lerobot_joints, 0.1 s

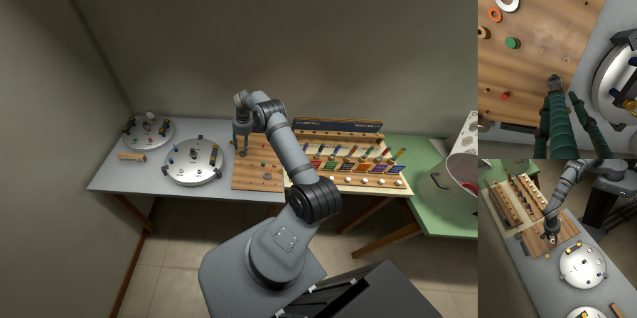R joints 70 -63 69 51 -20 71 125, 609 -209 72, 0 0 -100, -47 88 0, 52. Torso joints 823. Base. Head -28 51. Camera 7 133 831, 55 -29 -78, -47 -88 0
{"j1.pos": 70.4, "j2.pos": -63.3, "j3.pos": 68.9, "j4.pos": 50.7, "j5.pos": -19.5, "j6.pos": 71.3, "j7.pos": 124.7, "grip.pos": 41, "t1.pos": 823.2, "forward.pos": 0.0, "left.pos": 0.0, "turn_left.pos": 0.0, "pan.pos": -28.0, "tilt.pos": 51.1}

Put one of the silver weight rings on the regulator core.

{"j1.pos": 71.5, "j2.pos": -64.3, "j3.pos": 70.5, "j4.pos": 50.7, "j5.pos": -18.8, "j6.pos": 68.6, "j7.pos": 126.3, "grip.pos": 41, "t1.pos": 823.3, "forward.pos": 0.0, "left.pos": 0.0, "turn_left.pos": 0.0, "pan.pos": -28.0, "tilt.pos": 51.1}
